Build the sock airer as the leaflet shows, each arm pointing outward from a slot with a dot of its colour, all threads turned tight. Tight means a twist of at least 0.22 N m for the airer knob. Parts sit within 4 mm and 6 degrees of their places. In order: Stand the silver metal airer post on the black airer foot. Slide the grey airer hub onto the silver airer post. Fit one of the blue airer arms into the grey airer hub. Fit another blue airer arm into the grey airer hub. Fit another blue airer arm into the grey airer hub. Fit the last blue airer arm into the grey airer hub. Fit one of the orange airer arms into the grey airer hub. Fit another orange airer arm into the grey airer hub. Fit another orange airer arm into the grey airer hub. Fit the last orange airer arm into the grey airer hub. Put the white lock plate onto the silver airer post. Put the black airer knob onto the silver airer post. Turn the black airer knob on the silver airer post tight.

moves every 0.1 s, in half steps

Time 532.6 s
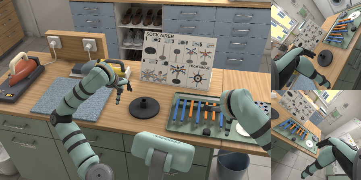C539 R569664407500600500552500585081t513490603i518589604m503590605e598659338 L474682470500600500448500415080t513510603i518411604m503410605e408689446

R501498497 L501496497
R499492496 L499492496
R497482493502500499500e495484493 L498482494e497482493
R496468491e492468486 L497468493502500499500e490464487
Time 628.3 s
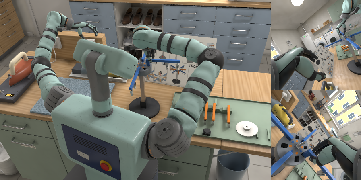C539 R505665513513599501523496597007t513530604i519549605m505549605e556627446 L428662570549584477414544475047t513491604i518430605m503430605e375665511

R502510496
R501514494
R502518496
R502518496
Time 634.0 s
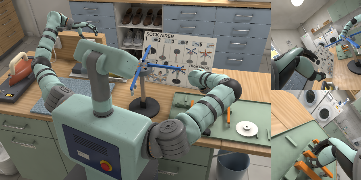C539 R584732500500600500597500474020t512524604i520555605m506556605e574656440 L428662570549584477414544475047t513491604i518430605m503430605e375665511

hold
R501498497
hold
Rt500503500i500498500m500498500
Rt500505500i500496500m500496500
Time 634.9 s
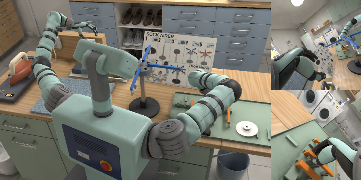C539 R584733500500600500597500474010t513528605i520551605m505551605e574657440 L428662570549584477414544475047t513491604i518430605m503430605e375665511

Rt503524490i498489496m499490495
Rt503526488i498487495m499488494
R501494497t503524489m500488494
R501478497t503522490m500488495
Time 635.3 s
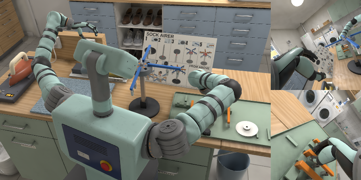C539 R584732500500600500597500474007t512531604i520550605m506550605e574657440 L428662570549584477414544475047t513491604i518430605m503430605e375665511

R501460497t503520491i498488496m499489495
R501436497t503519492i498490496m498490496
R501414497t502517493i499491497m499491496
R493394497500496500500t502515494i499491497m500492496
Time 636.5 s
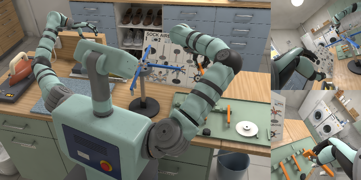C539 R558668502501600498600499507007t513530604i519550605m505550605e565620432 L428662570549584477414544475047t513491604i518430605m503430605e375665511

R406412503497472499500
R394428503497470499500
R386446506498472501500
R379470506498474501500
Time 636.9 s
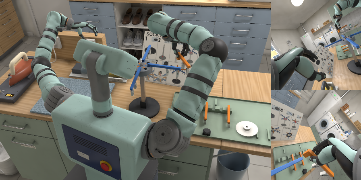C539 R534654503502600497596498528007t512530604i519550605m505550605e553610434 L428662570549584477414544475047t513491604i518430605m503430605e375665511

R376488506499474498500
R376498506499474498500
R381508505498476501500
R401522503499480503500
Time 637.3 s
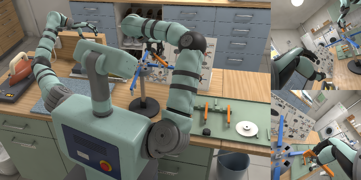C539 R507655505504600496589498545007t512530604i519550605m505550605e538607440 L427662570549584477414544475047t513491604i518430605m503430605e375665511

R429532502501486502500
R463534498501492502500
R488528496
R499516496
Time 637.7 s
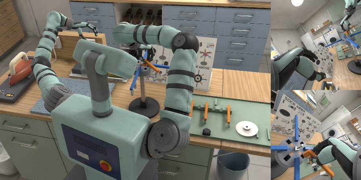C539 R499662505504600497587498550007t512530604i519550605m505550605e533609444 L428662570549584477414543475047t513491604i518430605m503430605e375665511

hold
hold
hold
hold
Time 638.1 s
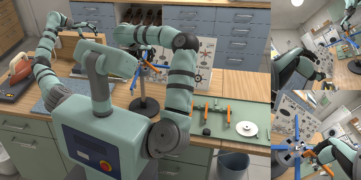C539 R499663505504600497587498550007t512530604i519550605m505550605e533610444 L427662570549584477414544475047t513491604i518430605m503430605e375665511

hold
hold
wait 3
R504504495503498498500
R506510494505498497500
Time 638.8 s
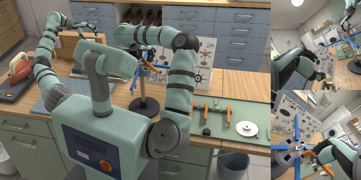C539 R500663505505600498586497551007t512530604i519550605m505550605e533610444 L428662570549584477414544475047t513491604i518430605m503430605e375665511

R506512494506500498500
R503512493e507512507
R503512493
R502512496t501517494m500492497
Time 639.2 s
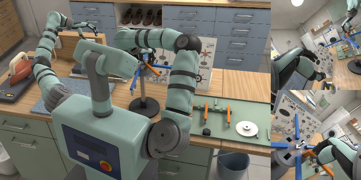C539 R501667505505600500586495550007t512530604i519550605m505550605e535611445 L428662570549584477414544475047t513491604i518430605m503430605e375666511

R501514497
R501516497
R501518497
R502516496t501514495i499492497m499493497
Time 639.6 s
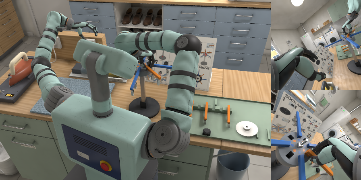C539 R500671505505600500586495551007t512530604i519550605m506550605e535613446 L428662570549584477414544475047t513491604i518430605m503430605e375665511

R502508496t501513495i499493497m499494497
Rt501512496i499494498
hold
Rt502513495i499493498
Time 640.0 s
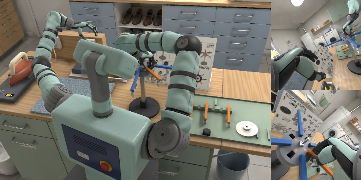C539 R501672505505600500586495551007t512530604i520550605m505550605e535613447 L428662570549584477414544475047t513491604i518430605m503430605e375665511

Rt501510497i499494498m500495498
R501498497t500503499i500498499m500498499
Rt500499500i500501500m500501500
Rt500499500i500502500
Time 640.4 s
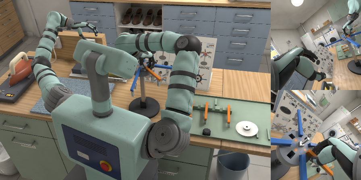C539 R500672505505600500586495550009t511529604i520550605m505551605e535613447 L428662570549584477414544475047t513491604i518430605m503430605e375665511

R501496497t500498500i500502500m500502500
Rt500497500i500502500m500502500
R502490496t500496500i500504500m500504500
R502472496t500496500i500503500m500502500
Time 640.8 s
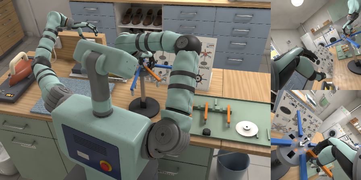C539 R501671505505600500586495550015t511526604i520553605m505554605e535613446 L428662570549584477414544475047t513491604i518430605m503430605e375665511

R505454497t501497500
R520434494500504500500
R545424492500508500500m500501500e518478473
R583442488500514500500e547490469
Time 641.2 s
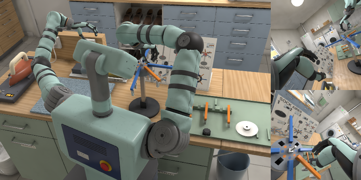C539 R505658504505600500588495548019t512523604i520555605m505555605e537608441 L427662570549584477414544475047t513491604i518430605m503430605e375665511

R615468486501518502500
R630488485501522502500
R631504484500524500500
R624524484500524500500e565528476
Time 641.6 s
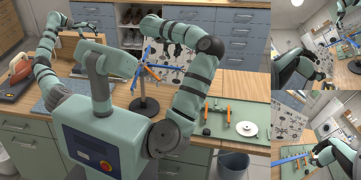C539 R532655502504600500594497533020t512524604i520555605m505556605e552608433 L428662570549584477414543475047t513491604i518430605m503430605e375665511

R615544486500524500500e564540484
R608564486500524500500e559546487
R604576486500524500500
R598584488500522500500
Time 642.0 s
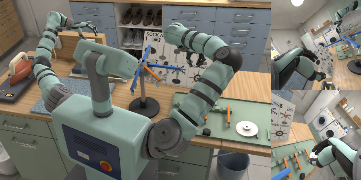C539 R556669500502600499599498516020t512524604i520555605m505556605e566618429 L428662570549584477414544475047t513491604i518430605m503430605e375666511

R590590488502522499500
R585594487502522499500
R580596487501522502500
R579598488501522502500
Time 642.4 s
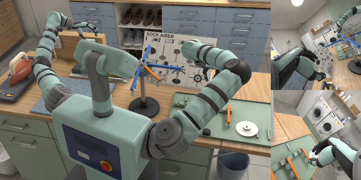C539 R576690498501600499600499499020t512523604i520555605m505556605e574630429 L428662570549584477414544475047t513491604i518430605m503430605e375665511

R582598489503520501500
R580598490503520501500
R574594489503520501500
R563580489502518499500
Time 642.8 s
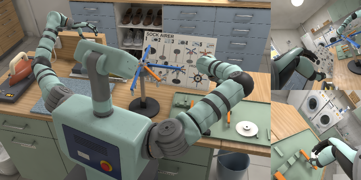C539 R593712497500600499599500483020t512523604i520555605m505556605e579644430 L428662570549584477414544475047t513491604i518430605m503430605e375665511

R552564492502514499500
R537546494502510499500
R524528496502506499500
R512514497
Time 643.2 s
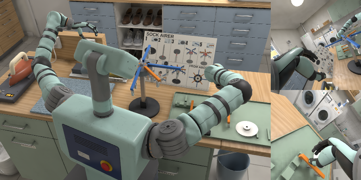C539 R602723496500600499597499475020t512523604i520555605m505556605e579652432 L428662570549584477414544475047t513491604i518430605m503430605e375665511

hold
hold
hold
hold
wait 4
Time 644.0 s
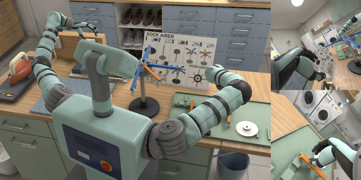C539 R602724496501600499597499475020t512523604i520555605m505556605e579652432 L428662570549584477414544475047t513491604i518430605m503430605e375665511

R497498495501500497500
R496498493499500491500
R493502493497498485500
R490508492497498485500
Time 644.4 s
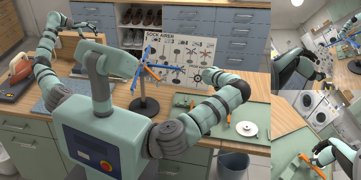C539 R601725495509600498597491476020t512523604i520555605m505556605e579652433 L428662570549584477414544475047t513491604i518430605m503430605e375665511

R493520493498500489500
R497532495
R499532496
R502524496
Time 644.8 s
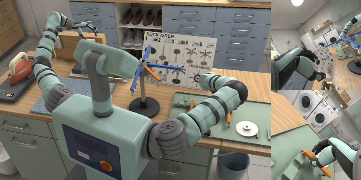C539 R601731494512599497596488475020t512523604i520555605m505556605e578655435 L428662570549584477414544475047t513491604i518430605m503430605e375665511

R501512497
hold
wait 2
Rt501502500i500498500m500497500
R502498496t501504500i500496500m500495500
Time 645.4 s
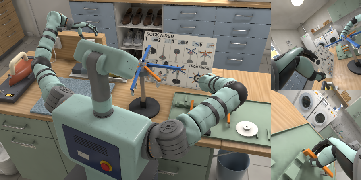C539 R601733495512599498596488475019t512524604i520555605m505555605e578656435 L428662570549584477414544475047t513491604i518430605m503430605e375665511

Rt500504500i500496500
Rt500504500i500496500m500495500
Rt500502500i500498500m500499500
Rt501508498i500496499m500496498
